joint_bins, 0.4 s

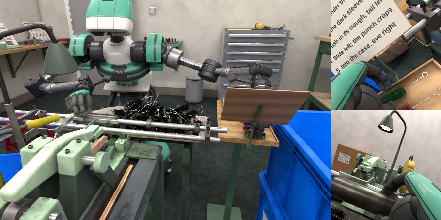R joints 79 37 -70 121 -9 -65 92, 638 14 765, 61 37 -71, 78 -8 63, 41, tips 15 20 124, 23 73 125, 7 79 125, -10 41 61, -21 40 55. L joints 61 68 -10 62 80 -68 -29, 623 616 727, 7 -1 -100, -99 8 -7, 27, tips 15 -26 124, 23 -68 125, 7 -68 125, -10 -40 66, -21 -39 60. Torso joints 45. Base. Camera 1318 376 1092, -92 -10 -39, -10 99 -1

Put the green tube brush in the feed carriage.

128 128 128 128 128 128 128 71 128 128 128 128 128 128 128 128 128 128 128 128 128 128 128 124 127 129 128 128 131 127 73 128 128 128 128 128 128 128 128 128 128 128 128 128 128 128 128 128 128 128
